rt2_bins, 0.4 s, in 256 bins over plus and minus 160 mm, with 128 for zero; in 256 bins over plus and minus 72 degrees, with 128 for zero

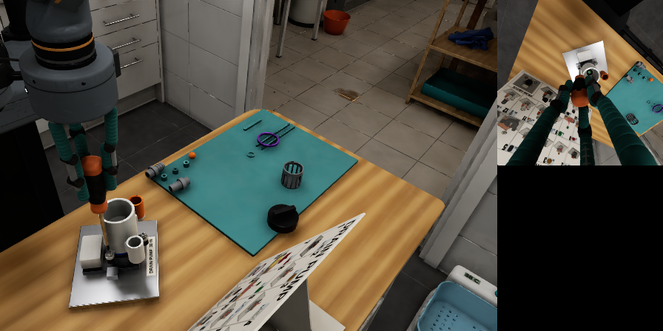R 446 16 244, -2 0 -100, -98 19 2, 31. Base. Camera 880 -180 672, -47 60 -65, 74 67 8

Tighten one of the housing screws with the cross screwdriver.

0 128 128 121 128 127 170 218 128 128 128
